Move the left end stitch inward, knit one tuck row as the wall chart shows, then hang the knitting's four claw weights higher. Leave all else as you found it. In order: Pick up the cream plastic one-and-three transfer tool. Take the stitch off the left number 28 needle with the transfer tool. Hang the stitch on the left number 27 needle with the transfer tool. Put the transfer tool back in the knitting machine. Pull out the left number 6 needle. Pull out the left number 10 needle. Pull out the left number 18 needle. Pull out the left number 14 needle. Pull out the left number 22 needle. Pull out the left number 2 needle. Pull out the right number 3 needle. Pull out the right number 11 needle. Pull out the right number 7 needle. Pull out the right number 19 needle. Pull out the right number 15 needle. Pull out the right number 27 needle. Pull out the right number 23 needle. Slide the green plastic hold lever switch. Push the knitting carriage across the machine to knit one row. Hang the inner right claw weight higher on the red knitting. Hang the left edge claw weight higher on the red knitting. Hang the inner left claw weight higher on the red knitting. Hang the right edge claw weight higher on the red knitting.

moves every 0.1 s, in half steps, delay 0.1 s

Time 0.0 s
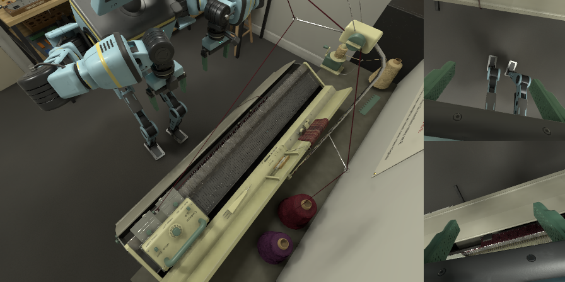C561 R468656378500600500573500568110e396613353 L508670442500600499427499432110e549633505

hold
B503502501
B512506504
B524512507
B536517510
B545522513
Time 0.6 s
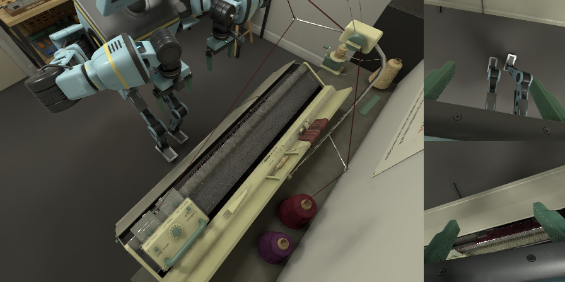C561 R476656376500600500572500569110e403613351 L515669441500600499428500431110e554633505

B550526515
B554528516
B555528516
B554527516
B549525514
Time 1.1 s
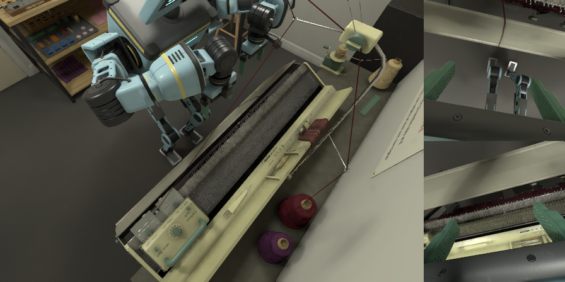C561 R513656370500600500568500573110e439613340 L548670436500600499432499426110e582633503

B542522512
B533517510
B523511507
B511505503
hold
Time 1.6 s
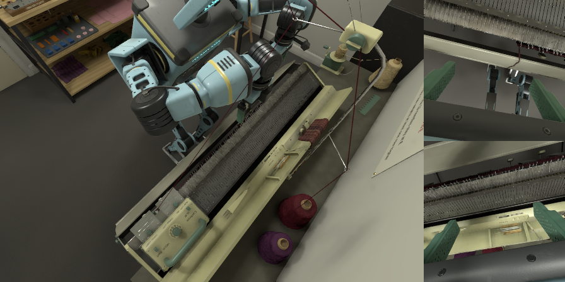C561 R538656367499600500565501576110e468613334 L571670435499600499435499424110e603633502

hold
hold
hold
hold
hold
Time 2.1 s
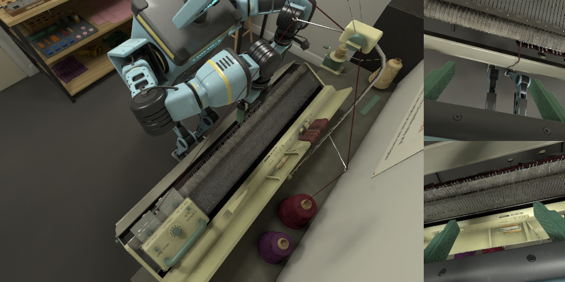C561 R537656367500600500565500576110e468613334 L570670435500600499435499424110e603633502

hold
E499496
E494480
E488458
E485446
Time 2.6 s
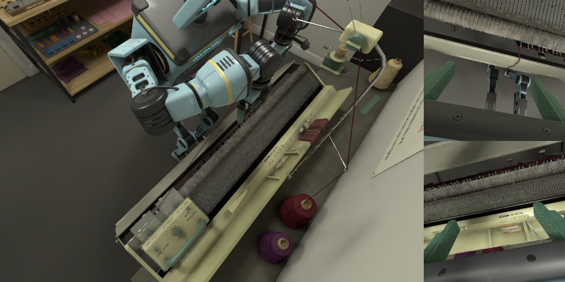C561 R537656367500600500565500576110e469613334 L570670435500600499435499424110e604633502

E487453
hold
hold
hold
hold
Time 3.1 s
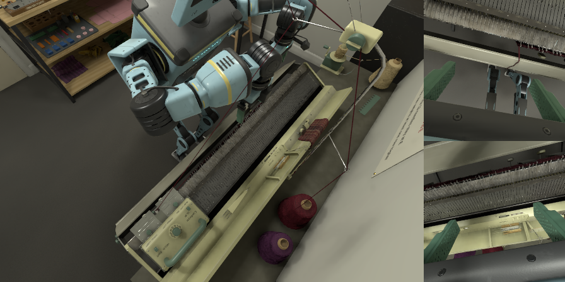C561 R537656367500600500565500576110e469613334 L570670435500600499435499424110e604633502

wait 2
R500500500500500500460 L501500502500500500460
R500504494503504500460 L511502504497500503460
R500510487504510502460 L523506509494500505460
R500518479508518504460 L547510518488500508460
R500524472511524504460 L568514524483500511460
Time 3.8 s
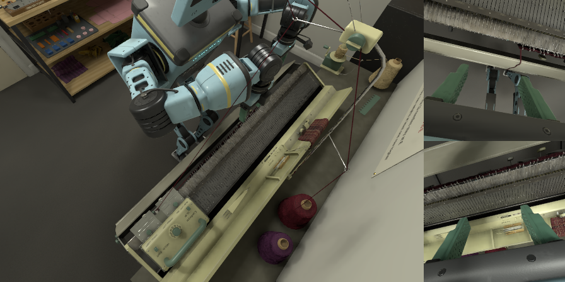C561 R537658365499600502569499572069e468614333 L573670436497600496435495424067e604634506

R499530464515530506465 L581516531479500515465
R499534459517532504500 L587518534477500517500
R499534459517532504500 L584516531479498515500
R499532459515534506500 L576516528482498513500
R499532459515534506500 L554510520486500509500
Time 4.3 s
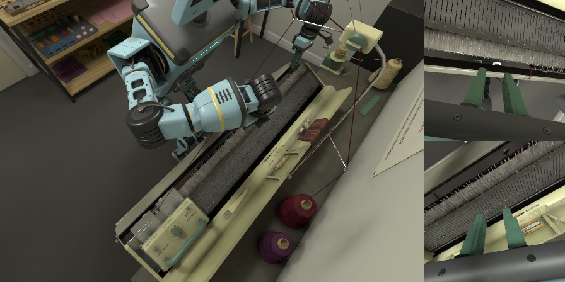C561 R537666355497598517587494549027e464622329 L596675444483596477438472427025e600643529

R500532460517532504500 L533506514491500505500
R499534459518532506500e484522490 L515502506
R501532457516534507500
R501532457515534506500
R502532459517532504500 L500500500
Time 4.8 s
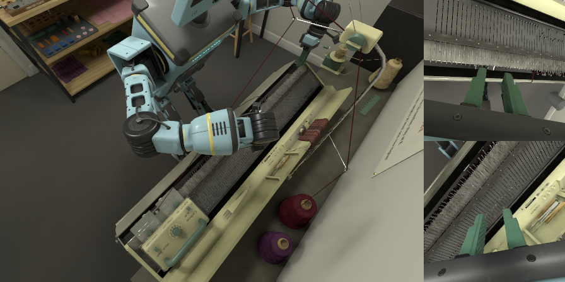C561 R536675343500594533598494518027e460628326 L602676446480594472439466429025e597645535

R502532459517532504500
R502532459515534506500
R502532459515534506500
R504532458515532506500
R504530458517532504500
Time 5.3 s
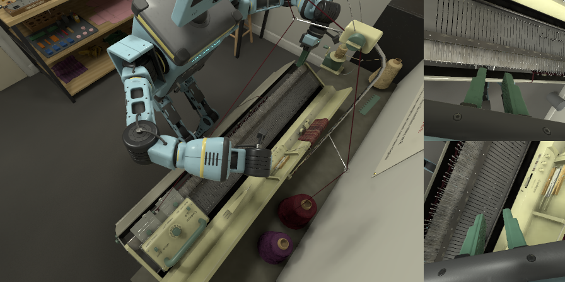C561 R537684332508589546599499486027e457636324 L602676446480594472439466429025e598645535

R502532456517534504500
R502532456515534506500
R504532458515532506500
R504530458515532506500e501516502
R504532458515534506500
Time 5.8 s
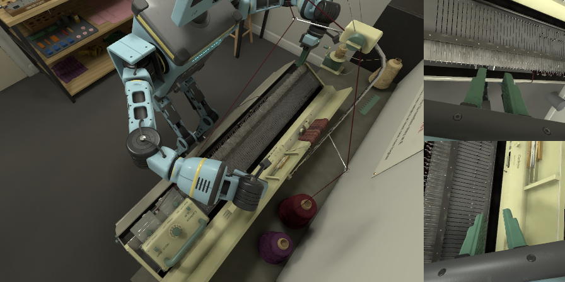C561 R537693320519581555590508456027e457643323 L602676446480594472439466429025e598645535

R504530458514532504500
R503528463514528504500
R502518475510520502500
R500512484507512502500
R501506492
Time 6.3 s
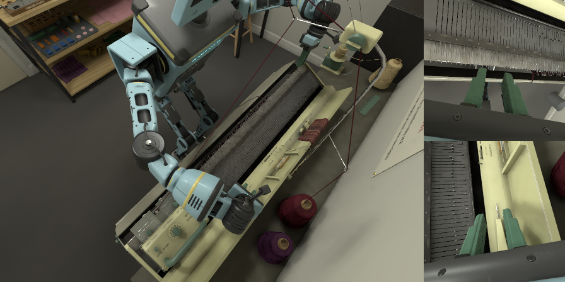C561 R538700311531576558576518437027e459648324 L602676446480594472439466429025e597645535

hold
hold
hold
R498510501498502501500
R495522504
R495534507498502501500
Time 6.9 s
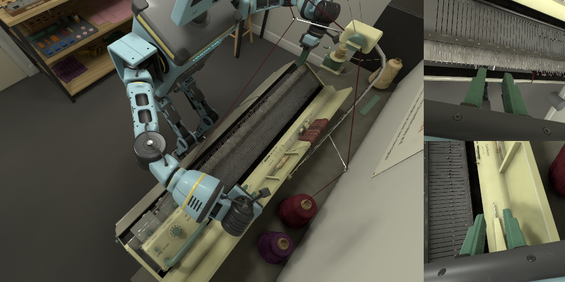C561 R538701310531575558574519436027e459649324 L602676446480594472439466429025e597645535

R495538507497502503500
R495534507
R495524504
R498512501
R500504500
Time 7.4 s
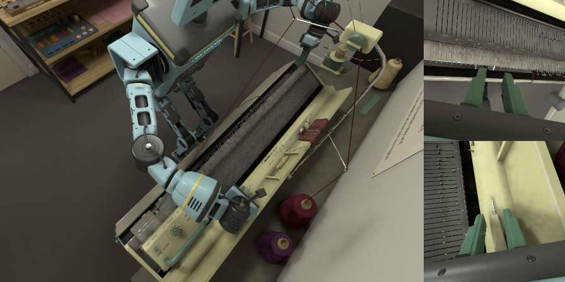C561 R537710312531577556573519435027e457652324 L602676446480594472439466429025e597645535

hold
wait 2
R500502500
R500504500
hold
R498502501
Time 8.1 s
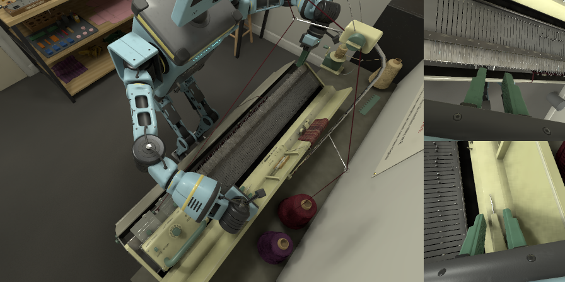C561 R537711312531577556573519435027e457653324 L602676446480594472439466429025e597645535

R498502501
R499504498
hold
R500502500
hold
R498504501
hold
R500500500
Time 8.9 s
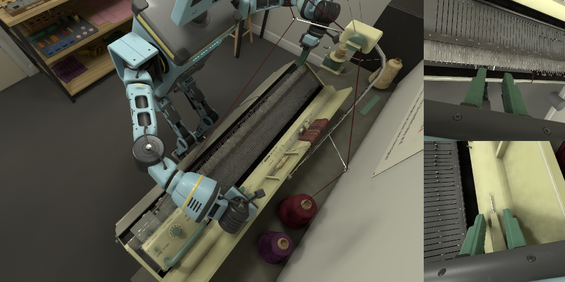C561 R536711312531577556573518435027e457653324 L602676446480594472439466429025e597645535

hold
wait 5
R498500501500500500474
hold
R500500500
hold
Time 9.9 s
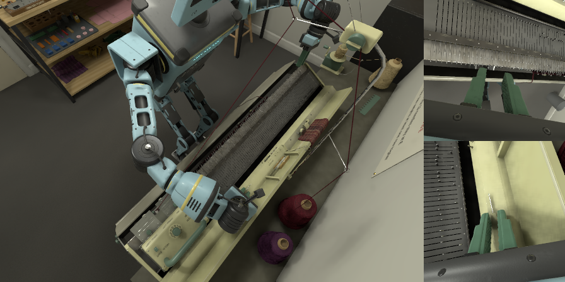C561 R536711312531577556573519435011e457653323 L602676446480594472439466429025e597645535

hold
hold
R502488499
R503474497
R507458499500502500500
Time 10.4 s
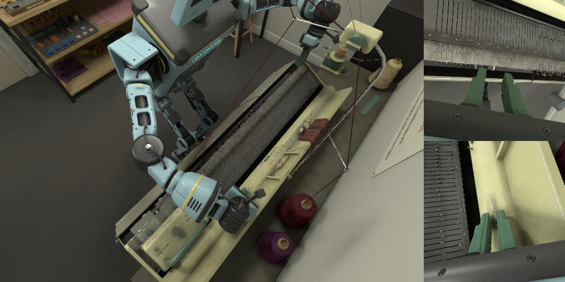C561 R537709312531577556573519435011e457653324 L602676446480594472439466429025e597645535

R510454505498504501500
R511462519498510504500
R513478534498516507500
R516484550496522508500
R519486563496526511500
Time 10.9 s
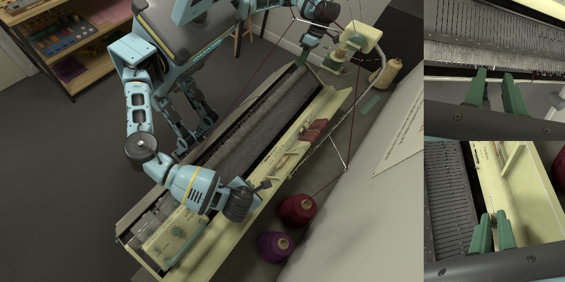C561 R540700317533579552566520427011e454648323 L602676446480594472439466429025e597645535

R520488573496530514500
R521488574496532514500e487462500
R521488574496532514500
R522486576494532515500
R521488577494534515500
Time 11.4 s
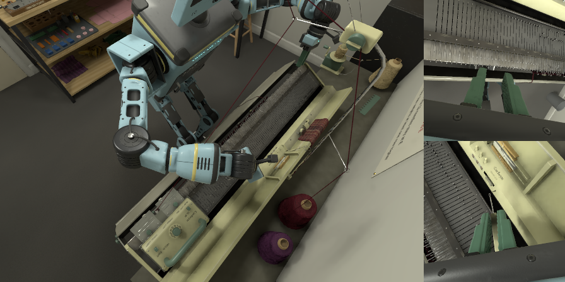C561 R545697337536585538540523411011e450639322 L602676446480594472439466429025e597645535

R521486574494534515500
R519488575494534515500
R519488575496532514500
R519488575495532512500
R518486574494534515500e561444535
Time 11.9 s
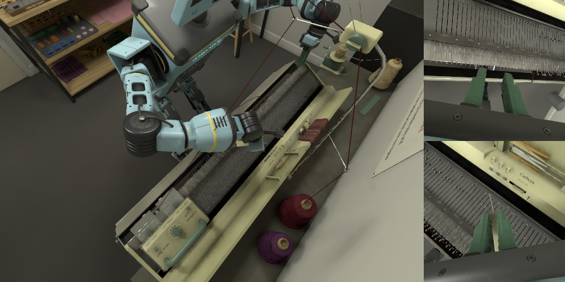C561 R551693357533592522507521402011e459627326 L602676446480594472439466429025e597645535

R519486575494534515500e569442544
R519488575494532515500e568446550
R518488577494532515500e569454554
R516486575494534515500e569460560
R519486575495534512500e566462565
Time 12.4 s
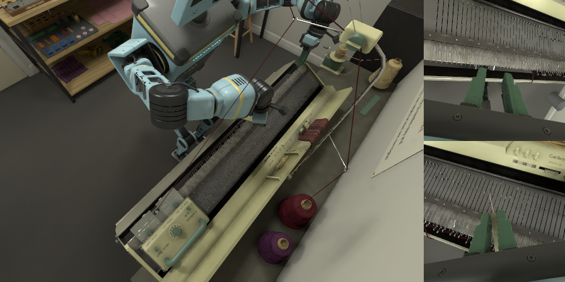C561 R557690378525597507474514404011e477613338 L602676446480594472439466429025e598645535

R518488577495532512500
R518486577496532514500
R516486575494534515500
R515486571495530512500
R515488564496526511500
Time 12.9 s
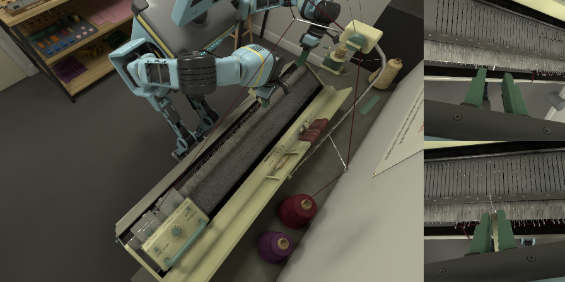C561 R562686399512599496445503417011e494605357 L602676446480594472439466429025e598645535

R510492546496520508500
R506496529498512504500
R503498513
hold
R500500500501500502500
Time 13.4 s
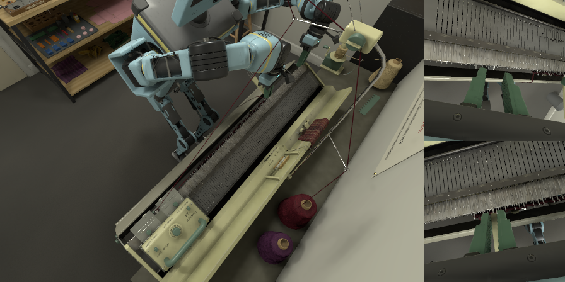C561 R564684408507599492434499425011e502604368 L602676446480594472439466429025e598645535

hold
hold
R498502510
R497506521
R496508535499500498500
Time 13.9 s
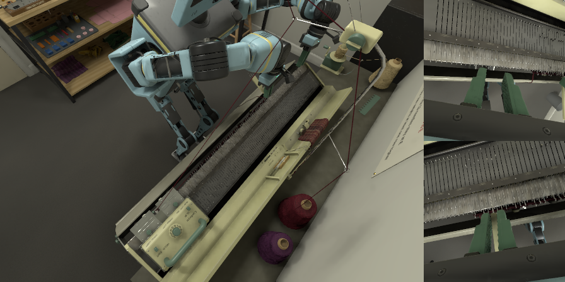C561 R563685409506600493434499425011e502604369 L602676446480594472439466429025e598645535

R495510544499502498500
R493512548e518508524
R493512545e517516514
R496510535502500499500e515514511
R496506527
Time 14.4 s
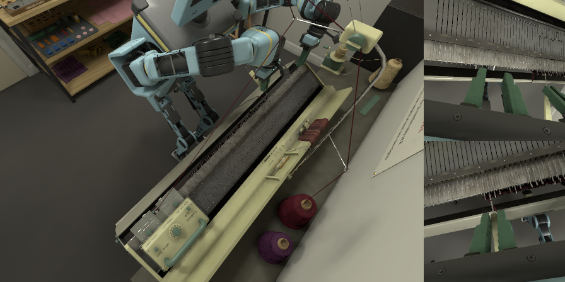C561 R562687421507599492434499425011e506606374 L602676446480594472439466429025e597645535

R497504515
hold
hold
hold
Re504516489
Re509536477
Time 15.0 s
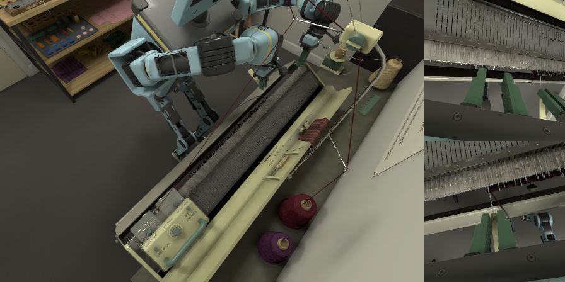C561 R562688423507599493434499425011e507606376 L602676446480594472439466429025e597645535

Re512546474
Re509542477
R502500499e511544483
R506504498e508538485
R509508495e505526490
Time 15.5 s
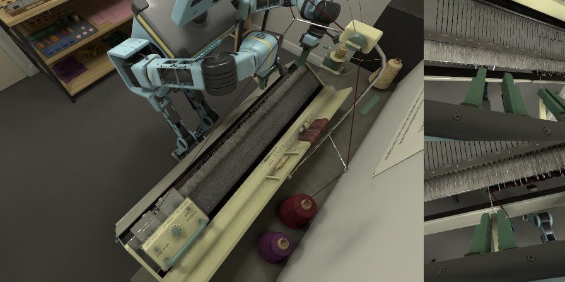C561 R562688423507599493434499425011e509617370 L602676446480594472439466429025e597645535

R506510498e503512497
R503510500
R500510503501500502500
R497510503
hold
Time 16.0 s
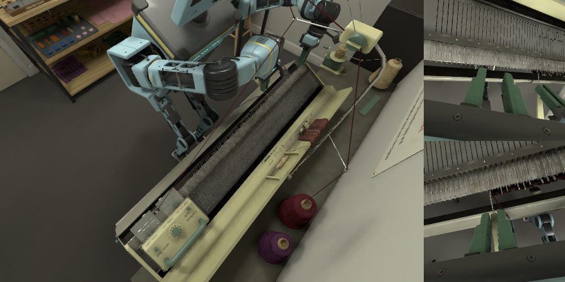C561 R563691423507600493434500425011e511621369 L602676446480594472439466429025e597645535

R497502503
R494496505
R488490510500500500500
R482486516
R479482518
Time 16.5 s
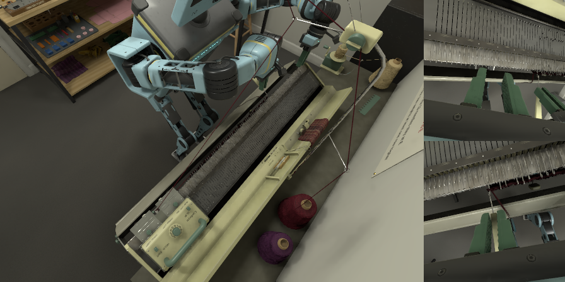C561 R561690425507600493434500425011e510621369 L602676446480594472439466429025e597645535

R477482517
R483486514
R491494508
hold
hold
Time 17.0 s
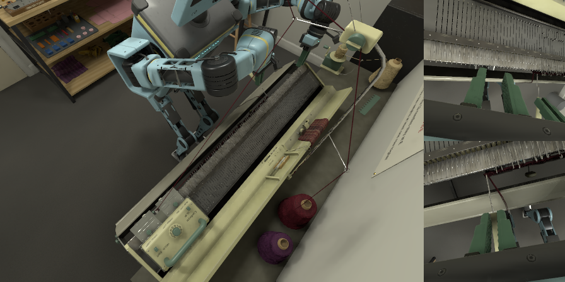C561 R557687428507600493434500425011e510618370 L602676446480594472439466429025e597645535

R503502497503500503500
R506504495504500505500
R508504494505500506500
R509506492506500508500
R512508490508500506500
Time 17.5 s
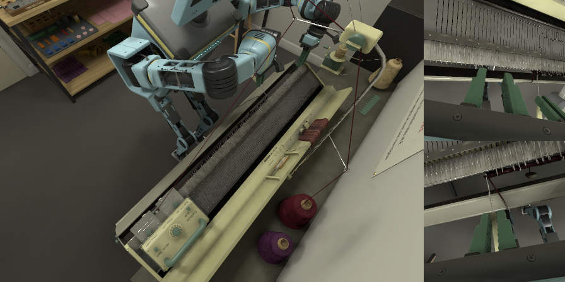C561 R558687427503600496434500425011e510620369 L602676446480594472439466429025e597645535

R514510488507500505500
R517512486
R520514483
R521516482
R521516482
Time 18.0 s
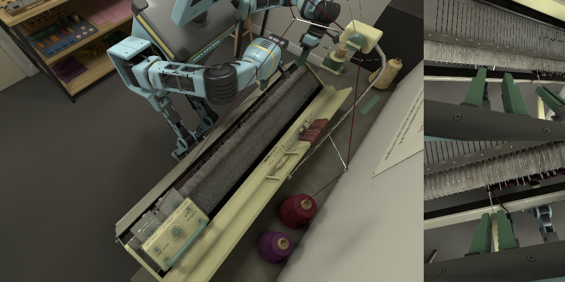C561 R563690423500600500434500425010e511624367 L602676446480594472439466429025e597645535

R521516485
R520514486
R515512487
R512508490500500500500
R509500492
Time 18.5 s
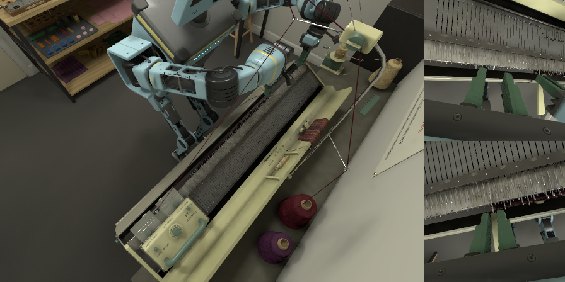C561 R568694419500600500434500425010e512627367 L602676446480594472439466429025e597645535

R506496495
R502494493
R497496490
R492496494
R490494501
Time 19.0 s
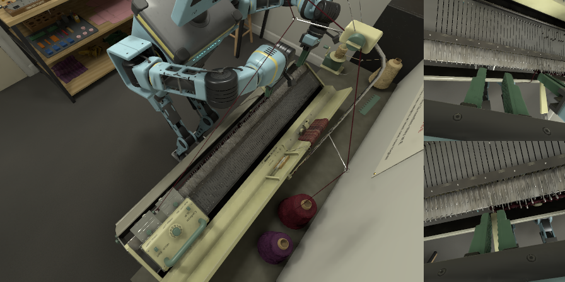C561 R567693418500600500434500425011e511627367 L602676446480594472439466429025e597645535

R490492503
R488492505
R488492505
R491494505
R495496504
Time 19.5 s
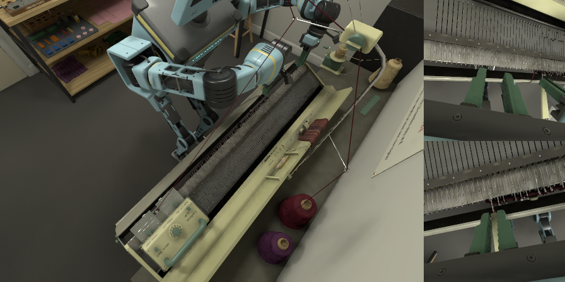C561 R564692419500600500434500425011e510626365 L602676446480594472439466429025e597645535

hold
R498500501
hold
hold
R497502500
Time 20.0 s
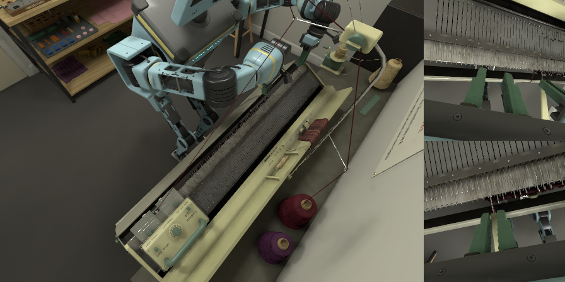C561 R564692419500600500434500425011e510625365 L602676446480594472439466429025e597645535

R494506502
R493508504498500501500
R494508502
R497506503
R498502501500500500500
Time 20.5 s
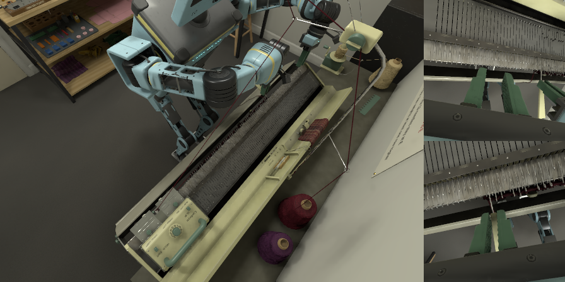C561 R563693420500600499434499425011e510626365 L602676446480594472439466429025e597645535

R498500501
R497498503
R495498504
R495498504
R497498503
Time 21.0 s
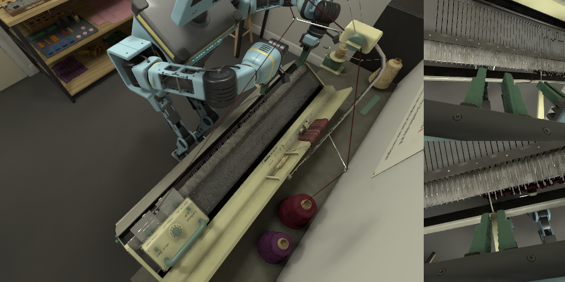C561 R562693420500600499434499425010e510625365 L602676446480594472439466429025e597645535

hold
hold
hold
R500498500503500503500
R500496500506500508500
R500492500513500512500
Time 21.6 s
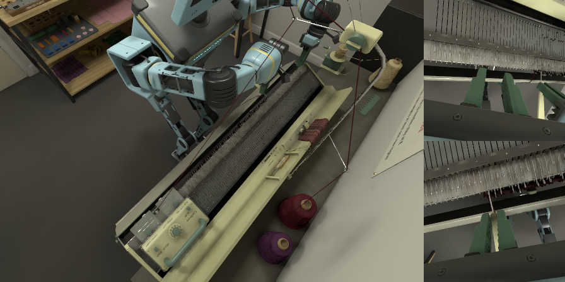C561 R562692421499600500434499425010e510625365 L602676446480594472439466429025e597645535

R500490500518500519500
R502490499522500523500
R505492496522500526500
R506492495521500524500
R506494498518500521500
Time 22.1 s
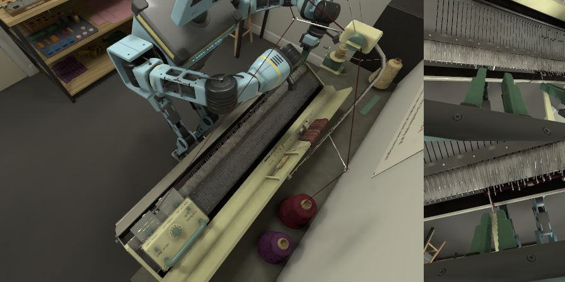C561 R563690420479596518434500425010e511632365 L602676446480594472439466429025e597645535

R505496496513500515500
R503498497508500509500
hold
hold
R502496499
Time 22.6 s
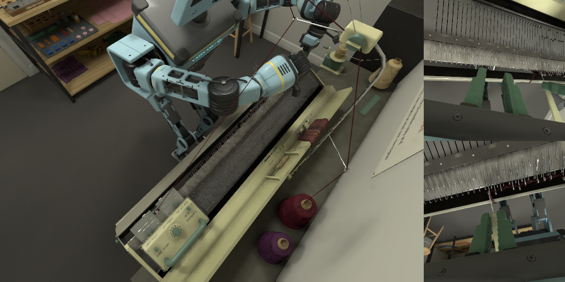C561 R563689420469591527434500425010e513637367 L602676446480594472439466429025e597645535

R505492496
R506488495
R506486495
R505488496
R503490497
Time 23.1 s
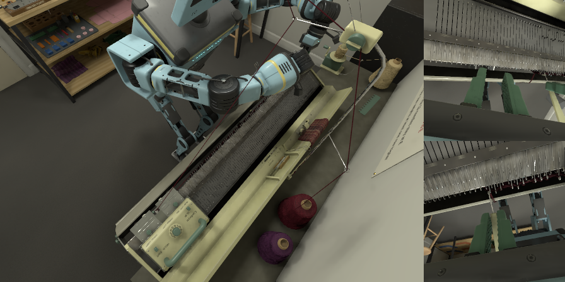C561 R565686419470591527434500425010e513635367 L602676446480594472439466429025e597645535

hold
R502498499
hold
hold
hold
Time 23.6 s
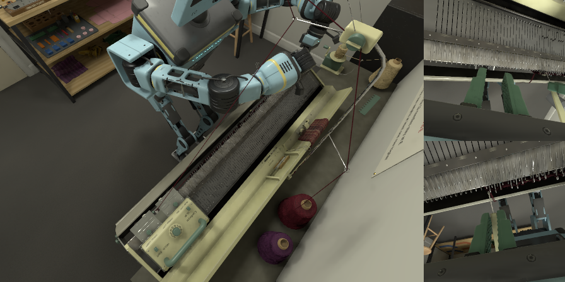C561 R565685418470591527434500425010e513635368 L602676446480594472439466429025e597645535

R498490494
R494480484
R492470472502498499500
R492468462502496496500
R489482457501490492500
R487500451502486487500
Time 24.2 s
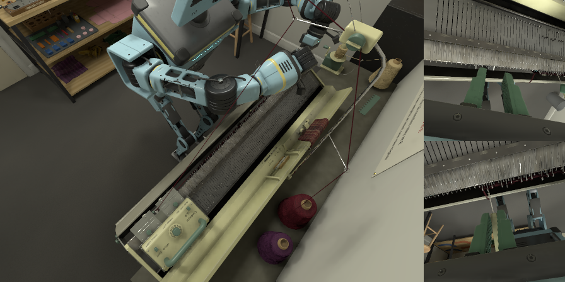C561 R564680413471592527435501424010e511632364 L602676446480594472439466429025e597645535

R486512441504480483500
R486516431506476479500
R483518428506474476500e450506438
R482518426505474475500
R482518426503474476500
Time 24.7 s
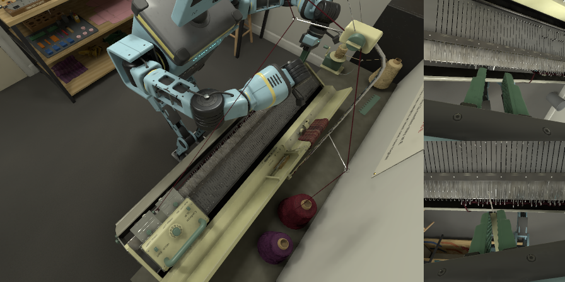C561 R560682396482595526452515413010e500633349 L602676446480594472439466429025e597645535

R482518426505474478500
R483518428506474476500
R483518428506474476500
R483518428505474475500
R483518428503474476500 L499500498
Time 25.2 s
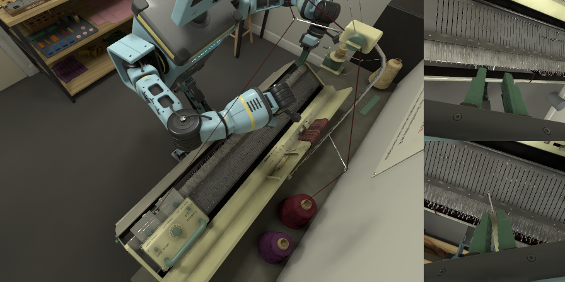C561 R555687376497596528480527406010e484639335 L602676446480594472439466429025e597645535

R482518426503474476500 L494504490502500499500
R483516428506474476500 L488508476502500496500
R483518428506474476500 L477514454502500493500
R483516428505474475500 L467520433504500492500
R482516426505474475500 L458524420505500490500
